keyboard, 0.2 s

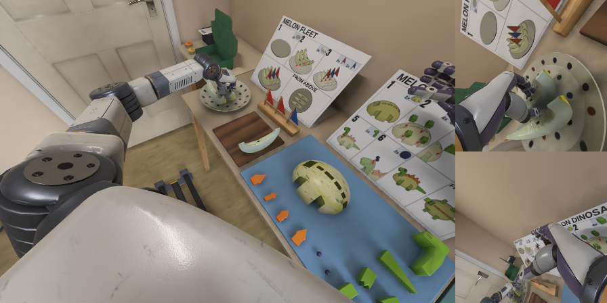R 409 209 323, -65 4 76, 76 -3 65, 96, tips 15 -12 123, 21 106 124, 4 106 125, -13 107 122, -28 104 102. L -11 521 710, -14 93 34, -86 5 -51, 32, tips 14 -22 124, 24 -70 126, 6 -69 126, -10 -42 57, -22 -41 52. Base. Camera 558, 0 83 56, 100 0 0

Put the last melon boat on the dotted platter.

L> z3 thumb 1 -2 0 index 0 1 0 ring 0 0 3 little 0 2 3
